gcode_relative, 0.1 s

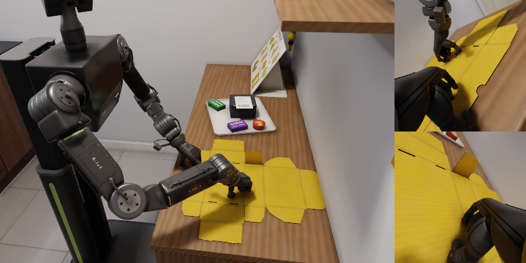R 551 -56 -2, 1 -1 -100, 69 73 0, 20, tips 12 16 89, 14 61 89, 5 36 60, -8 34 53, -18 33 48. L 378 29 13, 12 -5 -99, -92 37 -12, 28, tips 13 -11 90, 13 -68 91, 5 -36 62, -8 -34 56, -18 -33 50. Base. Camera 526 -858 801, -12 82 -56, 99 13 -2

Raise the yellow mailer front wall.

T1 G91 G1 X0.0 Y0.0 Z0.0 A0.0 B0.0 C0.0 S24.7
T1 M100 (middle) 0.0 -0.1 1.5
T2 G91 G1 X1.7 Y-2.0 Z-3.1 A0.0 B0.0 C0.0 S28.6
